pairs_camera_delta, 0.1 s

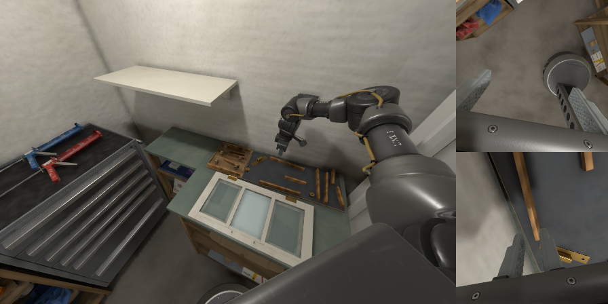R 293 -5 832, 12 57 82, -47 76 -46, 22. L -592 209 246, 0 73 68, 93 -24 26, 110. Base. Head -21 43. Camera 678, 0 -73 -68

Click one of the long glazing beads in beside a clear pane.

R: position x=+4 y=+5 z=+3 rotation rx=-0.5 ry=-0.1 rz=+0.2 | L: position x=+0 y=+0 z=+0 | base forward=+0 left=+0 turn_left=+0.0
